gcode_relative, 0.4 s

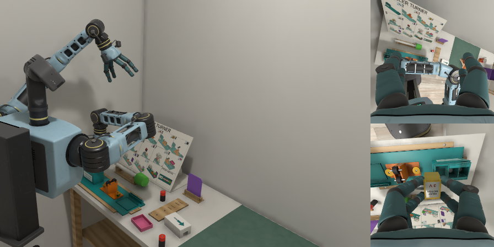R 431 50 939, 2 6 -100, 36 93 6, 26, tips 19 -21 130, 19 21 130, -19 21 130, -19 -21 130. L 455 -67 1368, 35 -36 -87, -7 -93 36, 112, tips 19 66 131, 19 -66 131, -19 -66 131, -19 66 131. Base. Camera -723 -929 1697, 85 39 -35, 44 -90 7

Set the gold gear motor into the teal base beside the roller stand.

T1 G91 G1 X4.2 Y19.0 Z-13.1 A0.0 B0.0 C0.5 S10.7
T2 G91 G1 X0.0 Y0.4 Z0.0
